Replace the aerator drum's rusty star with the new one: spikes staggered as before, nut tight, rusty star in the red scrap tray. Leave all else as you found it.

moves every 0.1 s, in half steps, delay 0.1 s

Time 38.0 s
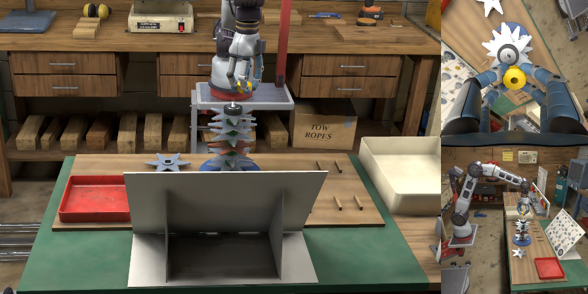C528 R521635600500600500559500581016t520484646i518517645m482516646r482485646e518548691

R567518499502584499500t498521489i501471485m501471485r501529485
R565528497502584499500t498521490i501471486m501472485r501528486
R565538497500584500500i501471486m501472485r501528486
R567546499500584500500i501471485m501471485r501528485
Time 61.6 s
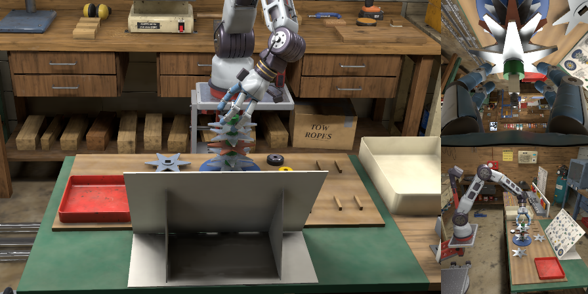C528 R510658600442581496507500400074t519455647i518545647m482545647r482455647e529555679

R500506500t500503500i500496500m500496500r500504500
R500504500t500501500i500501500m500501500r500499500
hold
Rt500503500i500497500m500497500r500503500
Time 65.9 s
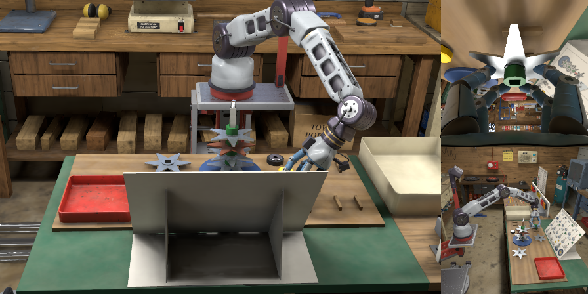C528 R552689563441581496506500400059t519463647i518538646m482515642r482485642e555601645

R507516496
R503506498
hold
hold
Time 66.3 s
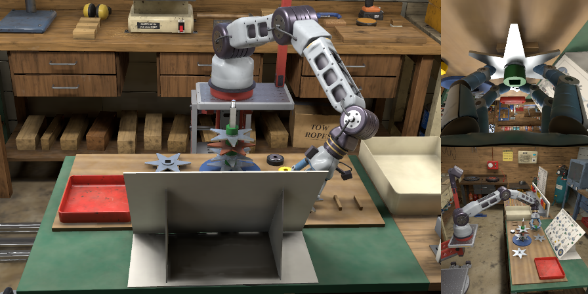C528 R554694561441581496507500400059t519463647i518538646m482515642r482485642e556606643

R500498500
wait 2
R500506500501500497500
R500514500
R499514498501500497500
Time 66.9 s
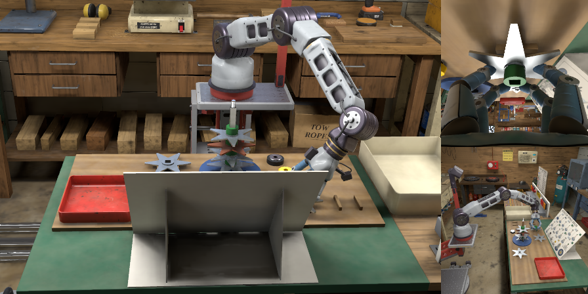C528 R554695561442582496507500400059t519463647i518538646m482515642r482485642e556606643

R500510500501500497500
R500504500
R500504500t499513498i501481497
Rt500504500i500494500
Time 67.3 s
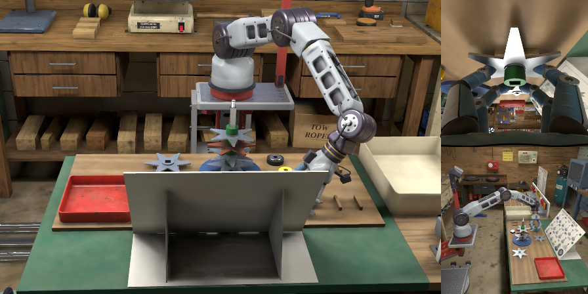C528 R554697561443582496507500400060t519463646i518538646m482515642r482485642e556607643

Rt500499500i500501500
Rm500501500r500499500
Rm500502500r500498500
Rt500499500i500501500
Rt500498500i500502500m500504500r500496500
Rt500493500i500506500m500511502r500489502
Rt500491500i500509500m500518503r500481503
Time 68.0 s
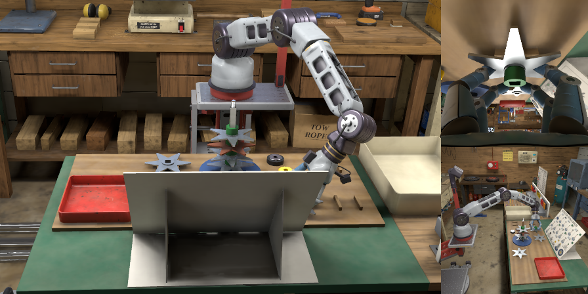C528 R554697561444582496507500400067t519459647i518542647m482518643r482482642e556607643

Rt500494500i500506500m500521504r500479504
Rt500499500i500501500m500516502r500484502
Rt500503500i500498500m500510501r500491501
Rt500504500i500497500
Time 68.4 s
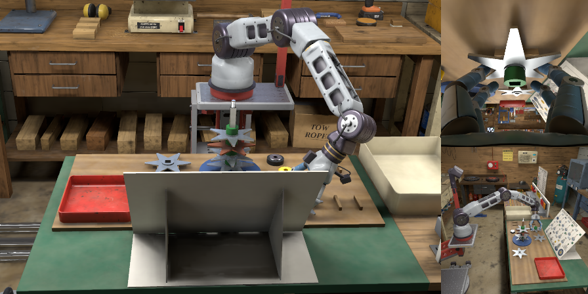C528 R554697561443582496507500400079t519452647i518548647m482539646r482460646e556607643

Rt500504500i500497500r500498500
Ri500497500
Ri500497500m500501500
hold
R500498500t500498500i500501500m500503500r500497500
R500482500500502500500t500496500i500503500m500504500r500495500
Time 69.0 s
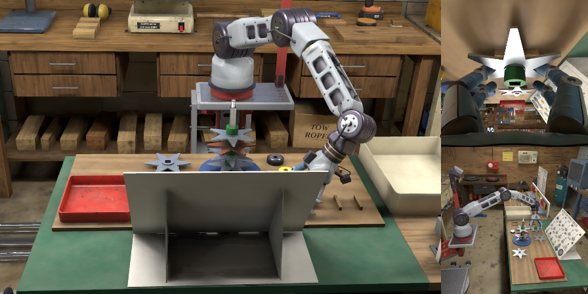C528 R554697561443582496507500400071t519457647i518544647m482543647r482458646e556607643

R495462503500506500500m500504500r500496500
R477440513500526500500
R456430524500548500500
R437430535501570502500i500501500
